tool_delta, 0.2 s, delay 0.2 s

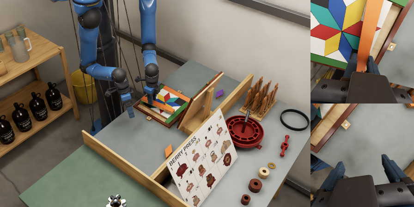R -131 1236 1234, 21 96 -18, 24 -23 -94, 94. L -12 1279 1361, 0 100 1, -52 1 -85, 26. Base. Camera 1349, 0 69 72, 100 0 0

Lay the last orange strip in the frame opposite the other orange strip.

R486515501497500506500 L484537505499500515474 B500500500
